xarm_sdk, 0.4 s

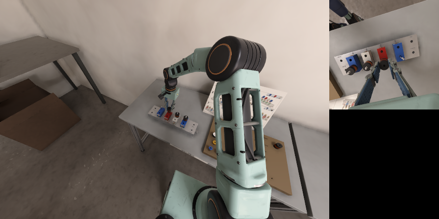R 474 340 96, 0 0 -100, 9 100 0, 29. Base. Head 24 50. Camera -10 166 693, 59 26 -77, 40 -92 0
arm.set_servo_cartesian([473.6, 339.6, 95.9, -179.9, -0.1, 174.8])
arm.set_gripper_position(177)
base.move(0.0, 0.0, 0.0)
head.move(23.7, 50.1)

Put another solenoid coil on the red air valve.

arm.set_servo_cartesian([473.8, 339.9, 72.4, -179.9, 0.0, 174.8])
arm.set_gripper_position(129)
base.move(-0.1, -0.2, 0.0)
